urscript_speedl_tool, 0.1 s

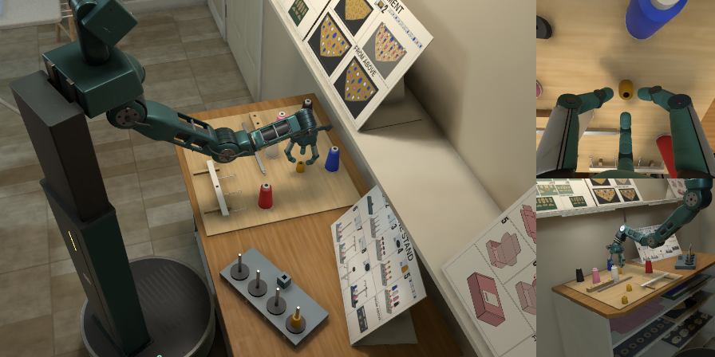R 170 1368 1354, 0 100 0, -18 0 -98, 42, tips 0 -29 153, 25 15 152, -25 15 152. Base. Camera 1440, 3 74 67, 100 -4 0

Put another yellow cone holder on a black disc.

speedl(in_tool([-0.006, 0.009, 0.076, 0.00, 0.00, 0.00]), a=5)
rq_move(182)
set_thumb([0.000, 0.000, 0.000])
set_index([0.000, 0.000, 0.000])
set_middle([0.000, 0.000, 0.000])
set_base([0.000, 0.000, 0.00])
